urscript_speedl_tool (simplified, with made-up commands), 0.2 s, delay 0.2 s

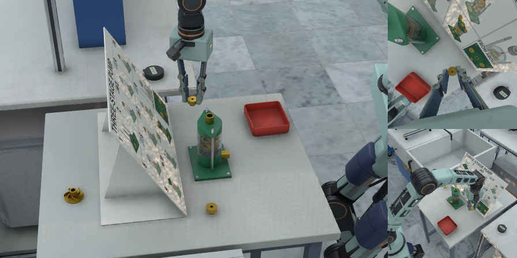R -8 963 1360, 1 100 0, -96 1 28, 25. Base. Camera 1059, 0 62 78, 100 0 0

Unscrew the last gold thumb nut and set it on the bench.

speedl(in_tool([-0.001, 0.002, 0.098, 0.03, 0.00, 0.67]), a=5)
rq_move(229)
set_base([0.000, 0.000, 0.00])
